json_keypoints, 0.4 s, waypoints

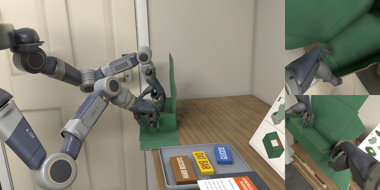R 514 85 869, 12 24 -96, 93 31 19, 12, tips 15 32 125, 23 58 124, 6 62 125, -10 40 66, -21 39 59. L 544 340 861, -43 13 -89, -90 -5 43, 96, tips 17 9 122, 23 -97 126, 6 -107 125, -10 -40 66, -21 -39 60. Base. Camera 472 -860 1247, 3 96 -27, 100 -5 -6
{"right": {"points": [499.7, 56.0, 984.3, 499.0, 79.6, 865.5, 529.3, 89.5, 871.8], "thumb": [14.6, 32.2, 124.6], "index": [22.9, 57.7, 124.3], "middle": [6.4, 61.6, 125.4], "ring": [-9.9, 40.4, 65.8], "little": [-21.1, 39.4, 59.2]}, "left": {"points": [595.6, 325.1, 968.3, 491.7, 337.2, 885.8, 596.0, 343.3, 836.4], "thumb": [16.9, 8.7, 122.1], "index": [23.1, -97.2, 126.4], "middle": [6.3, -106.7, 125.0], "ring": [-9.7, -40.1, 65.7], "little": [-21.5, -38.8, 59.8]}, "base": [0.0, 0.0, 0.000]}

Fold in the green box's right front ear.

{"right": {"points": [542.1, 100.2, 995.2, 510.7, 115.8, 879.1, 541.7, 132.2, 878.2], "thumb": [14.0, 32.2, 124.1], "index": [24.0, 64.2, 126.4], "middle": [6.3, 61.7, 125.3], "little": [-21.1, 38.9, 59.2]}, "left": {"points": [596.9, 322.2, 953.7, 490.2, 336.7, 875.3, 593.1, 341.5, 821.9], "thumb": [16.5, 7.7, 122.7], "index": [18.1, -96.3, 126.2], "middle": [8.2, -124.5, 121.3], "little": [-21.0, -39.0, 59.7]}, "base": [-0.2, -0.2, 0.000]}
